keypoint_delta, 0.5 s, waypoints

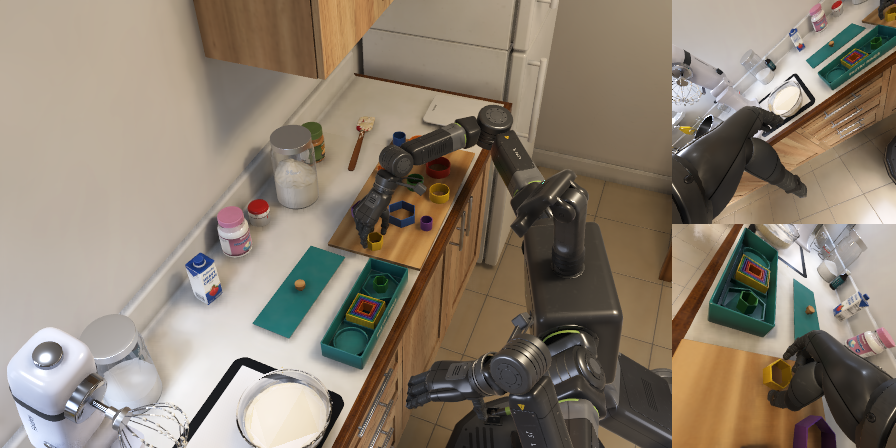R 23 1289 1300, 0 100 0, -72 0 -69, 36, tips 15 11 124, 15 82 125, 7 43 74, -10 40 66, -21 39 60. L 133 1047 640, 0 100 0, 90 0 -43, 96, tips 15 12 123, 21 -106 124, 4 -106 125, -13 -107 122, -28 -104 102. Base. Camera 1331, -4 69 73, 100 6 0

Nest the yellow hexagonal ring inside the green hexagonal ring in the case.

R501504500496501496504501504t500506500i500494500r500500499l500500500 L500500500 B500500500
